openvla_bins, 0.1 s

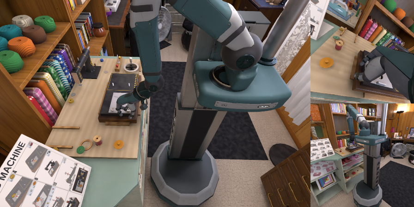R -138 54 794, -11 76 64, -95 -27 16, 17, tips 15 24 124, 16 69 126, 6 44 74. Base. Camera 1606, 2 -66 -75

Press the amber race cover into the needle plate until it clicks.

125 138 123 132 121 119 46 128 128 128 128 128 128 128 128 128 128 128 128
